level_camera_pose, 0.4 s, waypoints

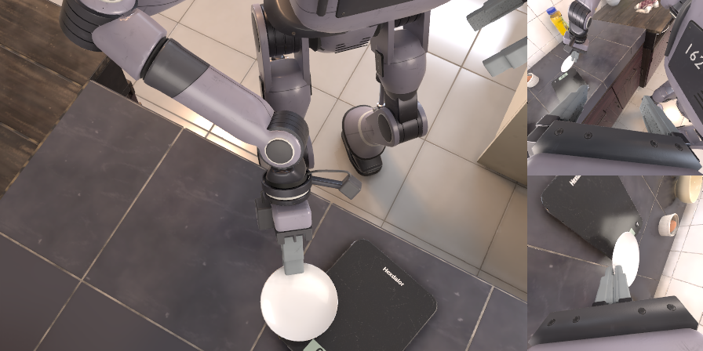R 43 889 211, 9 79 -61, 12 -61 -78, 4. L 315 731 493, -76 61 -21, 0 33 94, 94. Camera 1001, 0 93 37, 100 0 0
R511722303509579439512439422004 L579683373424561479500533594094

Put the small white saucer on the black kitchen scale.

R533729303524569432523428435000
